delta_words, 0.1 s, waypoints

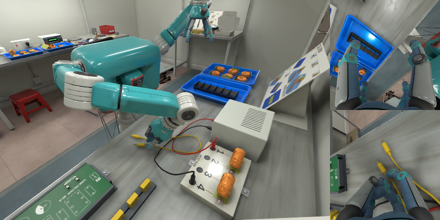R -71 443 418, -61 79 8, 78 61 -11, 0, tips 0 16 97, 12 0 123, 0 -16 74, -12 0 123. L 145 153 792, 0 100 0, -69 0 -72, 126, tips 0 73 123, 73 0 123, 0 -73 123, -73 0 123. Base. Camera 469, -1 58 82, 100 2 0

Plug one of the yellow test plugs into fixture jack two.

R left 7 down 9 away 1 cw 1t500507488i501500499m500498505r500500499 L right 0 B500500500
